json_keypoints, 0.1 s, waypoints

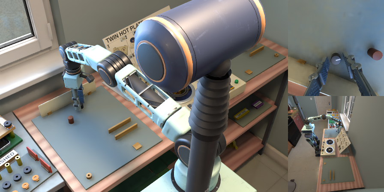R 718 12 36, 0 0 -100, -64 77 0, 40. Base. Camera -345 502 1085, 58 -47 -67, -64 -77 -1
{"arm": {"points": [717.6, 12.0, 156.3, 736.9, -11.4, 36.3, 698.5, 34.8, 36.2]}, "base": [0.0, 0.0, 0.000]}

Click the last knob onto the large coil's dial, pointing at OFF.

{"arm": {"points": [717.5, 12.4, 157.0, 724.0, 4.4, 37.0, 711.2, 19.8, 37.0]}, "base": [-0.1, 0.0, 0.001]}
